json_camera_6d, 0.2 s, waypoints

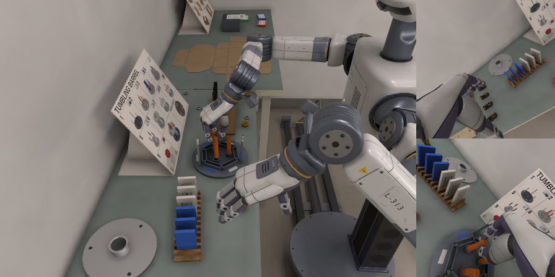R 22 0 1032, 5 77 63, -95 22 -20, 4, tips 15 32 124, 16 57 126, 7 44 67, -10 42 59, -22 41 54. L 89 130 602, 5 77 63, 99 2 -11, 96, tips 15 12 123, 21 -106 124, 4 -106 125, -13 -107 122, -28 -104 102. Base. Camera 771, -5 -77 -63
{"right": {"position": [0.022, 0.000, 1.032], "rotation": [0.292, 0.594, -0.750, -0.955, 0.224, -0.195], "gripper": 0.004, "thumb": [0.015, 0.032, 0.124], "index": [0.016, 0.057, 0.126], "middle": [0.007, 0.044, 0.067], "ring": [-0.010, 0.042, 0.059], "little": [-0.022, 0.041, 0.054]}, "left": {"position": [0.089, 0.130, 0.602], "rotation": [0.096, -0.636, 0.766, 0.994, 0.022, -0.107], "gripper": 0.096, "thumb": [0.015, 0.012, 0.123], "index": [0.021, -0.106, 0.124], "middle": [0.004, -0.106, 0.125], "ring": [-0.013, -0.107, 0.122], "little": [-0.028, -0.104, 0.102]}, "base": [0.000, 0.000, 0.000]}

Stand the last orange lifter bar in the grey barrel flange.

{"right": {"position": [0.020, 0.002, 1.035], "rotation": [0.293, 0.597, -0.747, -0.955, 0.215, -0.202], "gripper": 0.000, "thumb": [0.016, 0.037, 0.123], "index": [0.016, 0.052, 0.124], "middle": [0.006, 0.044, 0.066], "ring": [-0.011, 0.042, 0.059], "little": [-0.022, 0.041, 0.054]}, "left": {"position": [0.089, 0.130, 0.602], "rotation": [0.096, -0.636, 0.766, 0.994, 0.022, -0.107], "gripper": 0.096, "thumb": [0.015, 0.012, 0.123], "index": [0.021, -0.106, 0.124], "middle": [0.004, -0.106, 0.125], "ring": [-0.013, -0.107, 0.122], "little": [-0.028, -0.104, 0.102]}, "base": [0.000, 0.000, 0.000]}
